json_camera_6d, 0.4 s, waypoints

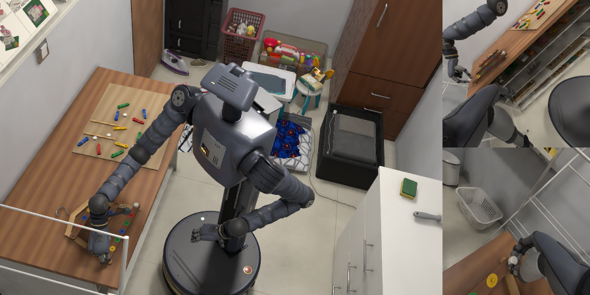R -443 413 1668, -11 66 75, 12 75 -64, 12, tips 15 34 124, 23 62 125, 6 61 125, -10 43 56, -22 42 50. L -51 381 1787, -11 66 75, 93 33 -15, 96, tips 15 12 123, 21 -106 124, 4 -106 125, -13 -107 122, -28 -104 102. Base. Camera 1622, 11 -66 -74
{"right": {"position": [-0.443, 0.413, 1.668], "rotation": [0.986, -0.021, 0.165, 0.124, 0.754, -0.645], "gripper": 0.012, "thumb": [0.015, 0.034, 0.124], "index": [0.023, 0.062, 0.125], "middle": [0.006, 0.061, 0.125], "ring": [-0.010, 0.043, 0.056], "little": [-0.022, 0.042, 0.050]}, "left": {"position": [-0.051, 0.381, 1.787], "rotation": [0.344, -0.680, 0.648, 0.932, 0.329, -0.150], "gripper": 0.096, "thumb": [0.015, 0.012, 0.123], "index": [0.021, -0.106, 0.124], "middle": [0.004, -0.106, 0.125], "ring": [-0.013, -0.107, 0.122], "little": [-0.028, -0.104, 0.102]}, "base": [0.000, 0.000, 0.000]}

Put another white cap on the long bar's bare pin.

{"right": {"position": [-0.445, 0.417, 1.673], "rotation": [0.986, -0.019, 0.165, 0.124, 0.748, -0.652], "gripper": 0.000, "thumb": [0.017, 0.049, 0.120], "index": [0.022, 0.054, 0.123], "middle": [0.006, 0.054, 0.122], "ring": [-0.010, 0.043, 0.055], "little": [-0.022, 0.042, 0.050]}, "left": {"position": [-0.051, 0.380, 1.787], "rotation": [0.344, -0.679, 0.648, 0.932, 0.329, -0.150], "gripper": 0.096, "thumb": [0.015, 0.012, 0.123], "index": [0.021, -0.106, 0.124], "middle": [0.004, -0.106, 0.125], "ring": [-0.013, -0.107, 0.122], "little": [-0.028, -0.104, 0.102]}, "base": [0.000, 0.000, 0.000]}
